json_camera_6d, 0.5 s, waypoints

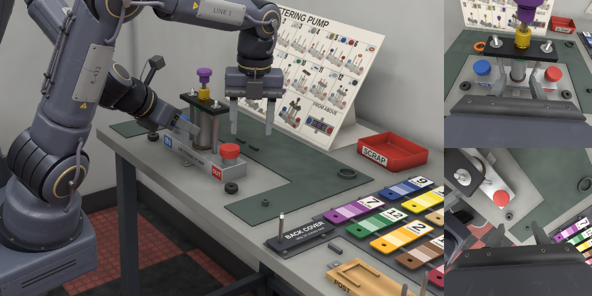R 59 -41 1251, -3 90 43, 100 3 0, 58. L -78 -49 1365, 63 33 70, 60 35 -72, 48. Base. Camera 620, 3 -91 -42
{"right": {"position": [0.059, -0.041, 1.251], "rotation": [0.010, -0.431, 0.902, 0.999, 0.032, 0.004], "gripper": 0.058}, "left": {"position": [-0.078, -0.049, 1.365], "rotation": [0.484, -0.875, -0.020, 0.604, 0.351, -0.715], "gripper": 0.048}, "base": [0.000, 0.000, 0.000]}

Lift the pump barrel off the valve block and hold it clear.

{"right": {"position": [0.059, -0.042, 1.251], "rotation": [0.007, -0.418, 0.908, 1.000, 0.031, 0.007], "gripper": 0.058}, "left": {"position": [-0.073, -0.050, 1.368], "rotation": [0.484, -0.875, -0.022, 0.600, 0.350, -0.720], "gripper": 0.048}, "base": [0.000, 0.000, 0.000]}
